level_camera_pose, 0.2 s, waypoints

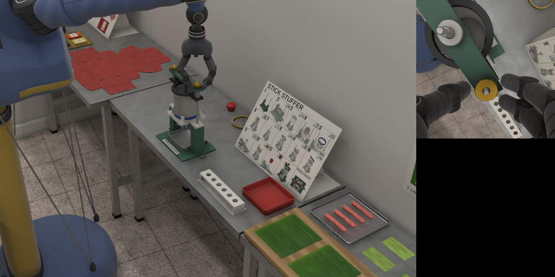R -31 1005 1885, 0 100 0, 100 0 -5, 37, tips 0 -31 177, 15 29 178, -15 29 178. Base. Camera 1330, 1 56 83, 100 -1 0
R492751721500600500600500495037t500500500i500500500m500500500 B500500500

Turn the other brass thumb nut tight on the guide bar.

Ri500499500
